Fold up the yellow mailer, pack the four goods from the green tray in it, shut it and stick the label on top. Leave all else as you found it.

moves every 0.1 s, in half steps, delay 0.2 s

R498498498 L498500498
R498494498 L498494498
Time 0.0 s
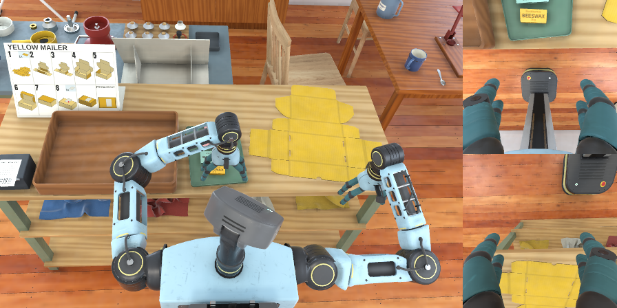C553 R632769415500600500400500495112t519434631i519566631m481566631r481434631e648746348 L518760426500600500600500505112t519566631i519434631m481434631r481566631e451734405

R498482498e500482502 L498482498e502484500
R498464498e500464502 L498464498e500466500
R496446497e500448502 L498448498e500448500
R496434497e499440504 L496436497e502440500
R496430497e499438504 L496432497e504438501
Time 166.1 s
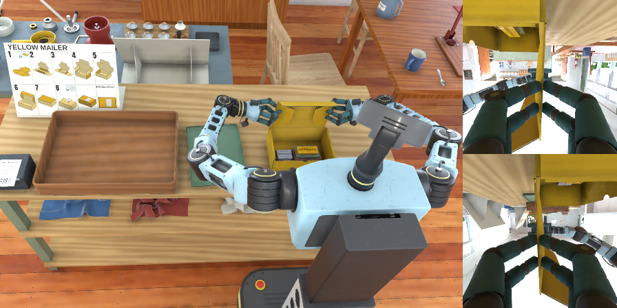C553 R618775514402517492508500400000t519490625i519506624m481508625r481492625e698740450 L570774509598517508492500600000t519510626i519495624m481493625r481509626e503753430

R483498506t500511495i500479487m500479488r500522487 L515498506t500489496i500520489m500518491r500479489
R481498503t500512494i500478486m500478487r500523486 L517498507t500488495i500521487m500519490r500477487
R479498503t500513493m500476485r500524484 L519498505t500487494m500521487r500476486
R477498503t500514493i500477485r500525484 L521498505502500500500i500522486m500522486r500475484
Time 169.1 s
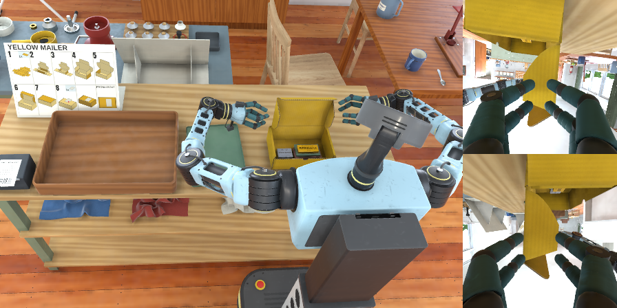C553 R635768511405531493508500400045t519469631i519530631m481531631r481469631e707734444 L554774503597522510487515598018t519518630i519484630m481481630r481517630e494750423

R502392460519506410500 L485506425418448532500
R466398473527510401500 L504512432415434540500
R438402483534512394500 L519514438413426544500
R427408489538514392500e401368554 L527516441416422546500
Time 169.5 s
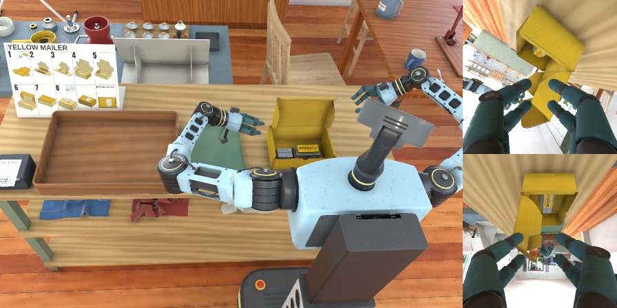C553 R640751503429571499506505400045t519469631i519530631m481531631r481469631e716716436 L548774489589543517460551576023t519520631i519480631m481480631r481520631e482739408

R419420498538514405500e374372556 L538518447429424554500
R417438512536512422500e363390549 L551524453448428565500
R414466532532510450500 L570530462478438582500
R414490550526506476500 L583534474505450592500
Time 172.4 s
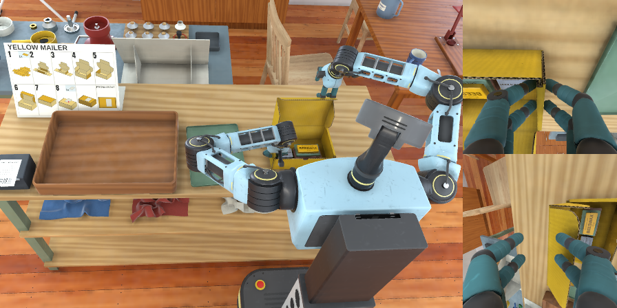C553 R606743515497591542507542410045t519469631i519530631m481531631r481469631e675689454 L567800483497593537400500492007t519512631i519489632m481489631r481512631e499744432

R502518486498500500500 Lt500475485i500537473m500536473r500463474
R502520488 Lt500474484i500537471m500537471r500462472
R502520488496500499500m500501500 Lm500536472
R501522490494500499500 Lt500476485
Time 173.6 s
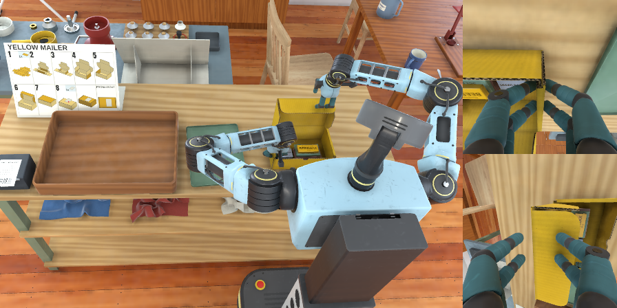C553 R607754512497594533507533406046t519469631i519531631m481531631r481469631e675693456 L567800483497593537400500492003t519510630i519491630m481491630r481510630e499744432

R501530490474500498500t500505499i500493499m500493499r500507499
R503534482462500498500t500510498i500485497m500485497r500515497
R502534472458500496500t500518495i500474492m500474492r500527492
R503536464462500496500t500518494i500473490m500473490r500527490
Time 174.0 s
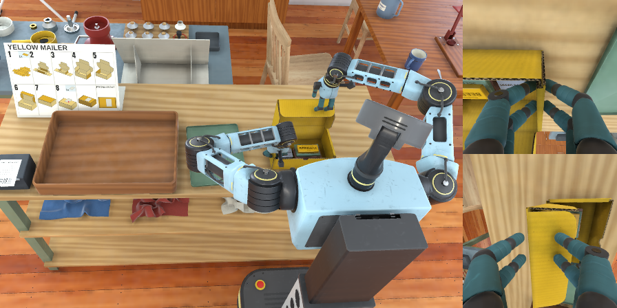C553 R607758511498598521508521403039t519472631i519527631m481527631r481472631e673697458 L567800483497593538400500492003t519510630i519491630m481491630r481510630e499744432

R504532460472500498500t500507499i500489497m500489497r500512497
R504532462480500499500t500500501i500499500m500499500r500503500 Lt500481490i500529481m500529481r500471481
R505528468t500497502i500503501m500503501r500497502 Lt500493497i500511495m500511495r500489495
R504526476t500496500i500504501m500504501r500496501 L500498498t500501500i500499500m500499500r500501500
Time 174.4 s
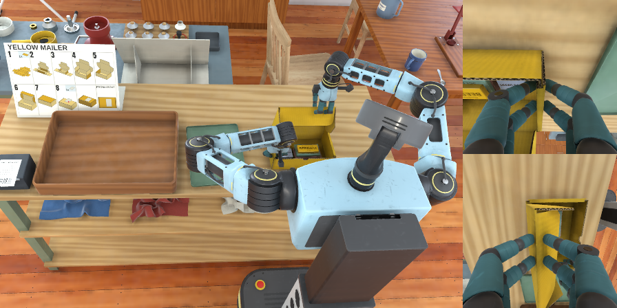C553 R607763505500600500508500400011t519485627i519512627m481512627r481487627e669701460 L567800483497593538400500492003t519510630i519491630m481491630r481510630e499744432

R502520484t500495500i500505501m500505501r500494501 L500496498t500503500i500497500m500497500r500503500
R501514490502500498500t500496500 Lt500505500i500495500m500495500r500505500
R503508492 L500496498t500508500i500491500m500491500r500508500
R503506492t500499500i500501500m500501500 L500494498t500507501i500491500
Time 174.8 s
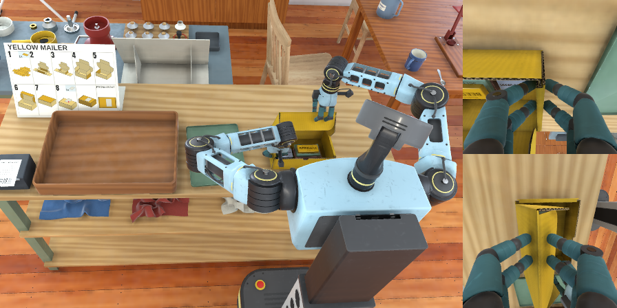C553 R608766501500600497508497400022t519480628i519518628m481518628r481480629e671703460 L567800482497593537400500492008t519513630i519488631m481488631r481513631e499744432

R503508490502500500500t500499500 L501486494t500504501i500494500e499490504
R502510488504500501500t500499500r500499500e507494497 L503474490i500498500m500498500e497484506
R502514486508500501500 L502458484
R503516482510500501500t500499500 L502444476
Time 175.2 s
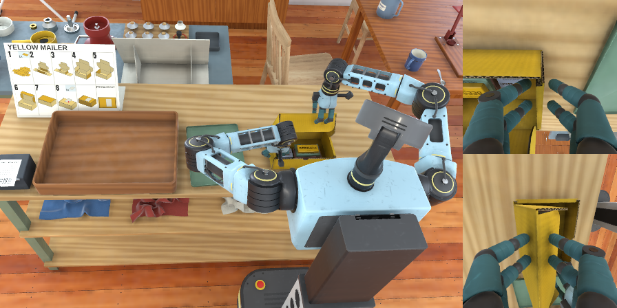C553 R608767500500600498508498400026t519478628i519520628m481520628r481479629e672703460 L567799482497593537400500492024t519520631i519480631m481480631r481520631e499743432

R504522476516500500500 L491442466
R504526470522500501500 L478448458500502502500
R505532464532500501500 L461446452499510504500
R506536462540500502500r500502499 L447444448497524508500
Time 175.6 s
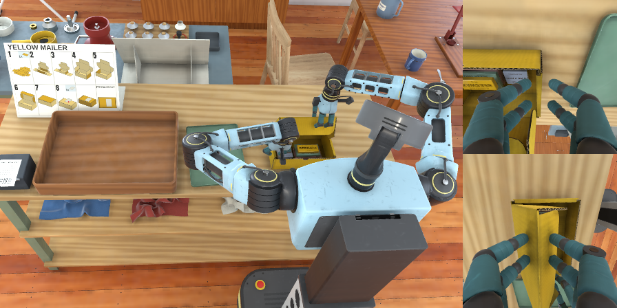C553 R608770497500600505508505400028t519477628i519521628m481521628r481477629e674701459 L567790478498593538400501492024t519520631i519480631m481480631r481520631e497740432

R506542460544500502500t500501500 L441450461492552515500
R506544462546500505500 L442466479489576523500
R505544464544500504500m500498500r500502500 L446476496486596528500
R504544470542500504500 L447482504485604530500
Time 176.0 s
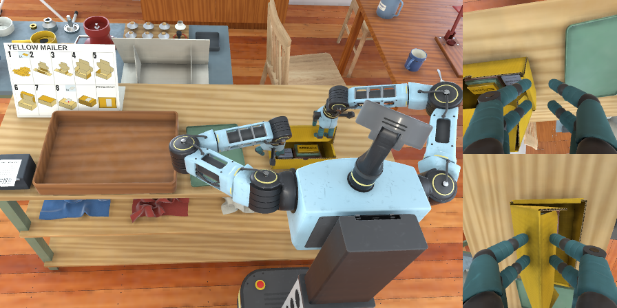C553 R608776491499596528507528404028t519477628i519521628m481521628r481477628e679698457 L558781470499593536401495511024t519520631i519480631m481480631r481520631e489734424

R504544472540500504500t500501500i500498500m500497500 L448482507485606530500
R504544476538500504500e470512512 L448484507487608530500e483472475
R503542480534500503500i500498500m500497500r500503500 L449484505487608530500
R502538484528498502500t500498501i500503501m500502501r500499501 L451484505487604530500
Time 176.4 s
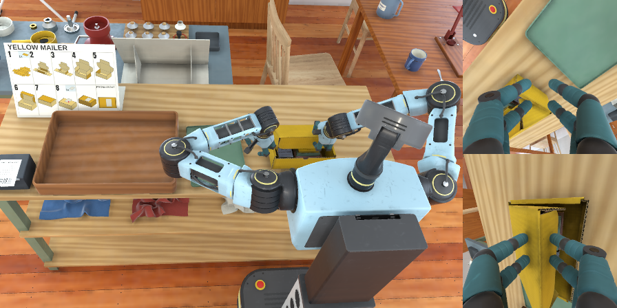C553 R609783487496586551506551414029t519476629i519521628m481522629r481477629e678697457 L549778470503596527427483566024t519520631i519480631m481480631r481520631e483729416

R502524486504500501500t500495502i500506503m500506502r500496502 L457486504488588527500
R502510488480500499500t500490502i500511503m500510502r500492502 L469488504491568521500
R501498490462500496500t499490501i500512502m500511501r500492501 L482492501494542513500
R501494490456500498500i500512501m500511501r500492501e522484491
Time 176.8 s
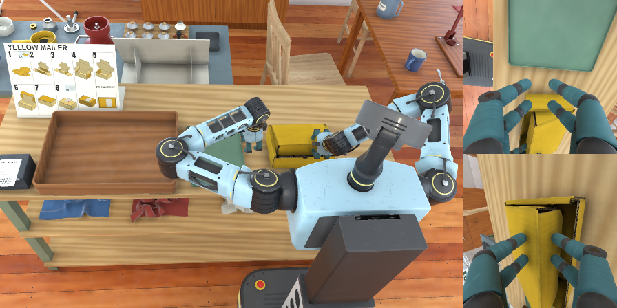C553 R609788484496580560506560420036t519472630i519525630m481526630r481473631e673700459 L541776471500598519479482596024t519520631i519480631m481480631r481520631e481725413

R502492488454500497500t500497500i500510500m500510500r500491500
R502494488452500497500t500497500i500506499m500506500r500490500
R500496486454500497500i500502499m500502500r500492500
R500500486456500498500t500498500
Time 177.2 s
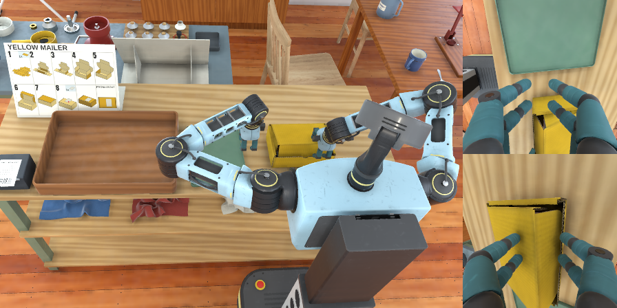C553 R609788482498592538507538408058t518464631i519538632m481537631r481463631e676699458 L539775471499599517492483598024t519520631i519480631m481480631r481520631e481725413

R502506486462500498500i500499500r500499500
R502512488466500499500t500504500i500496500m500496500r500504500
R501518490472500500500t500509499i500489499m500489499r500512499
R501520492476500500500t500510500i500488499m500488499r500514499
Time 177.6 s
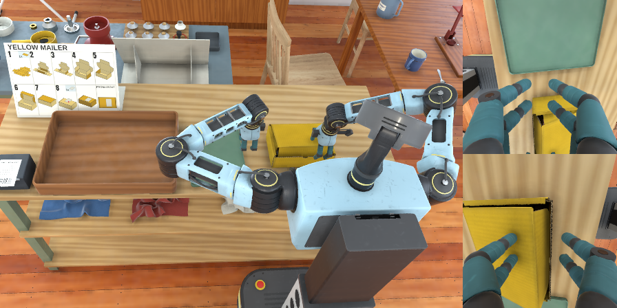C553 R609788480500599514508514401063t518460631i519539631m481538631r481457631e678701458 L539775471498599517492483598024t519520631i519480631m481480631r481520631e481725413

R503524494484500500500t500509499i500488498m500488498r500515498
R503522494t500504500i500494499m500495499r500510499
R503520496t500499500i500501500m500501500r500503500
R503516496t500497501i500505501m500506501r500497501
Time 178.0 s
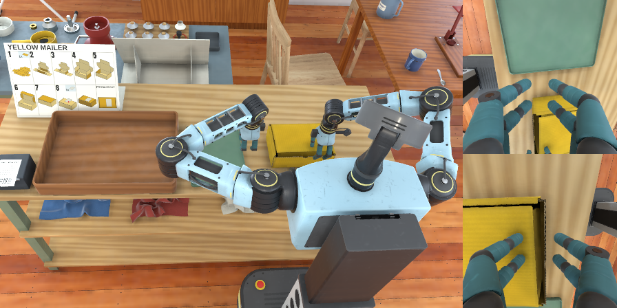C553 R609792479500600501508501400041t518469630i519527630m481526630r481471630e677706460 L539775471498599517492483598024t519520631i519480631m481480631r481520631e481725413

R502510498500500500500t500491501i500513501m500512501r500488501
Rt500490501i500511501m500511501
Rt500490501r500488501
Rt500491500r500491500
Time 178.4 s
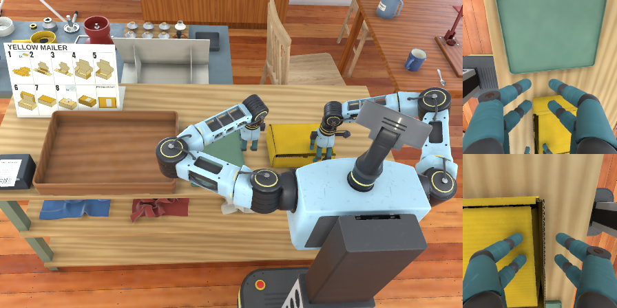C553 R609794478500600501508501400050t518467631i519533631m481533631r481469631e677707460 L539775471498598517492483598024t519520631i519480631m481480631r481520631e481725413

Rr500493500
Rt500493500r500494500
hold
R502506498t500497500
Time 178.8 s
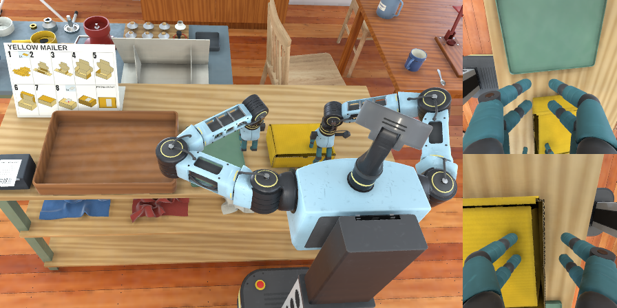C553 R609794478500600501508501400062t518460631i519538631m481538631r481462631e677707460 L539775471498599517492483598024t519520631i519480631m481480631r481520631e481725413

R503506496
R503506492t500499500
R503506492r500497501
R503504490t501501501r500498501
R504504488t501503501r500500501
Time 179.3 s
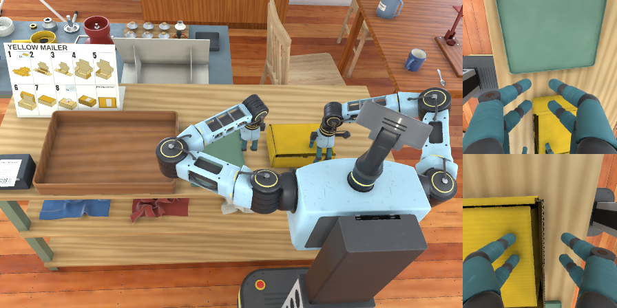C553 R609794478500600501508501400064t518458631i519538631m481538631r481459631e677707460 L539775471498599517492483598024t519520631i519480631m481480631r481520631e481725413

Rt500504501r500501501
Rt500506500r500503500
Rt500507500r500505500
R503506494t500507500r500506500
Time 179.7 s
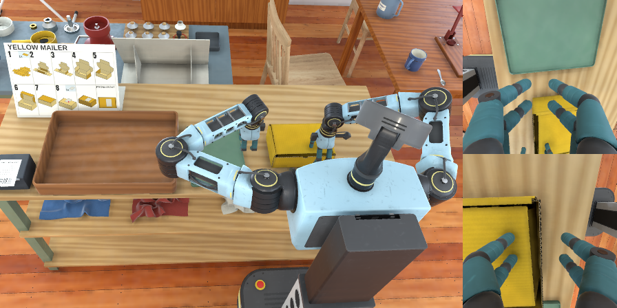C553 R609794477500600502508502400066t519456631i519538631m481538631r481456631e677707460 L539775471498599517492483598024t519520631i519480631m481480631r481520631e481725413

Rt500506500r500507500
Rt500506500r500507500
Rt500507500r500507500
Rr500507500
Rr500507500
hold
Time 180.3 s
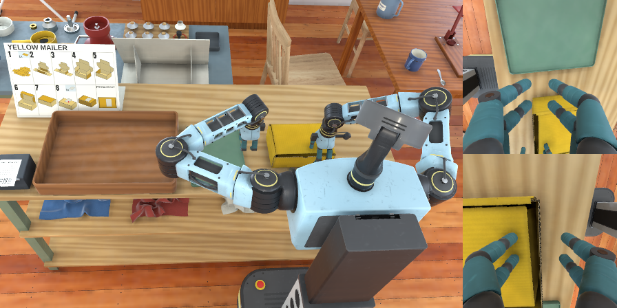C553 R609794477500600502508502400061t519461631i519538631m481538631r481460631e677706460 L539775471498599517492483598024t519520631i519480631m481480631r481520631e481725413

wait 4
Rt499504500
hold
hold
Rt500503500r500503501
Rt500502500
hold
hold
Rt500499500r500503500
hold
Rt500498500
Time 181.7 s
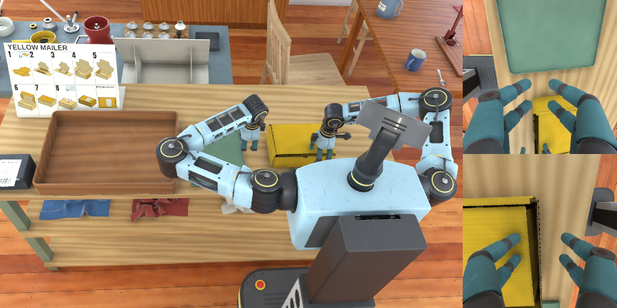C553 R609794476500600501508501400058t519464631i519538631m481538631r481462631e677707460 L539775471498599517492483598024t519520631i519480631m481480631r481520631e481725413

hold
Rt501498500
Rt501497500
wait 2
Rt500498501
Rt500498501
hold
R502504498t499498500
R502500498
R502490498r500502500
R502476498
R508454499t500511500i500488500m500488500r500512500
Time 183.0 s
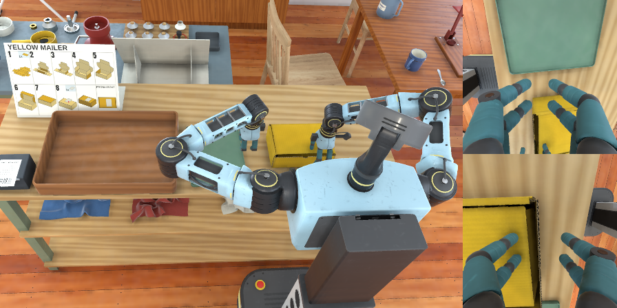C553 R609794476500600501508501400061t518461631i519538631m481538631r481463631e677707460 L539775471498599517492483598024t519520631i519480631m481480631r481520631e481725413

R518432501r500512500e524466485
R544428506t500512500i500488500m500488500r500512500e546464476
R579438516t500512500i500489500m500489500r500506500e572472466
R606454524t500505500i500495500m500495500r500506500e587486458 L502500498
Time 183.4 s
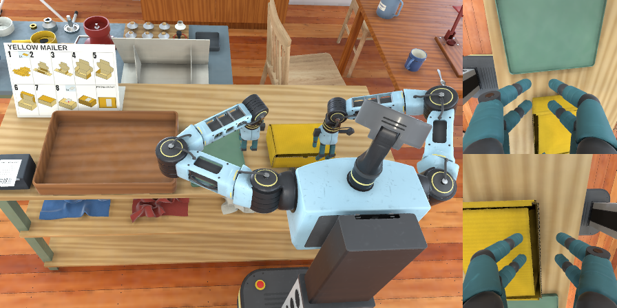C553 R611786477500600501508501400044t518470631i519529631m481529631r481473631e680704459 L539775471499599517492483598024t519520631i519480631m481480631r481520631e481725413

R623464526t500506500i500495500m500495500e596496450
R618470523t500506498i500491497m500491497r500511497e586502450
R598476519t500516494i500477491m500476491r500524490e569504456
R565484512t500505499i500493498m500493498r500507498
